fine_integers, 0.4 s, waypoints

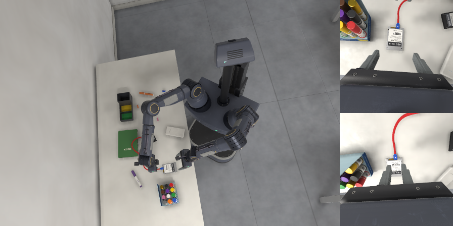R 606 -172 855, -7 8 -99, -74 -67 0, 24. L 505 -46 856, 35 -40 -85, -76 -65 0, 84. Base. Camera 686 257 2604, -24 -29 -93, -52 84 -13
60568,-17152,85545,-28235,12574,1476,2396,50497,-4605,85586,25663,-11740,7366,8370,0,0,0

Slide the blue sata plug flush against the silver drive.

done
